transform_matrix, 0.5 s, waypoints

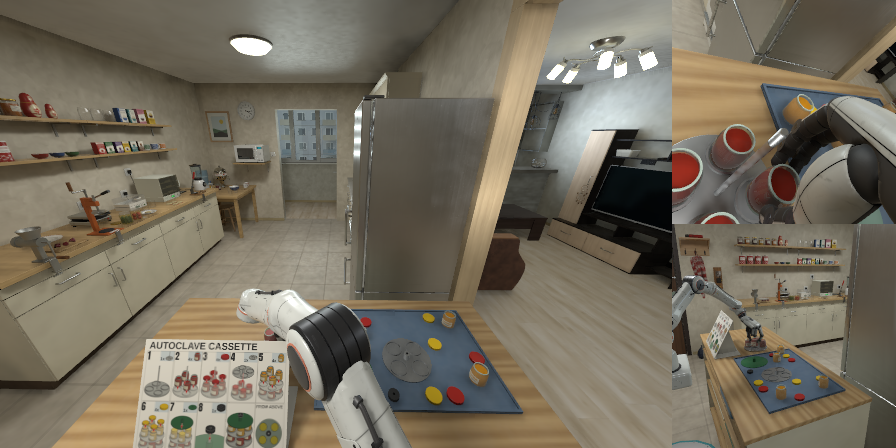R 674 323 92, 0 0 -100, 72 -70 0, 45, tips 21 33 176, 34 99 178, 9 99 177, -14 60 80, -31 60 73. Base. Camera 35 158 819, 93 0 -37, 0 -100 0
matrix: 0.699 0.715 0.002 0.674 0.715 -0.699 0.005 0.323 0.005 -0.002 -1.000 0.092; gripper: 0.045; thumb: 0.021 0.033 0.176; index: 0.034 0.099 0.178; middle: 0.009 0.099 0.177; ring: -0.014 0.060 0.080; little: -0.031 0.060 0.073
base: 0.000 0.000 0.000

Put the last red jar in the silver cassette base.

matrix: 0.699 0.715 0.002 0.676 0.715 -0.699 0.004 0.322 0.004 -0.001 -1.000 0.067; gripper: 0.030; thumb: 0.023 0.055 0.171; index: 0.032 0.088 0.175; middle: 0.008 0.088 0.174; ring: -0.014 0.061 0.080; little: -0.031 0.060 0.072
